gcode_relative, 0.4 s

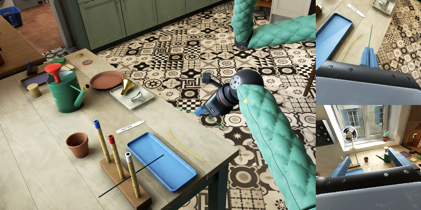R 686 -257 1317, 92 39 -7, 39 -91 13, 110. L 724 -26 968, 56 -44 -70, -61 -79 0, 2. Camera 814 672 1526, 5 -80 -59, -99 2 -11

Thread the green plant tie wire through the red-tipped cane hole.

T2 G91 G1 X24.2 Y15.3 Z22.6 A-0.2 B-0.8 C15.0 S4.3
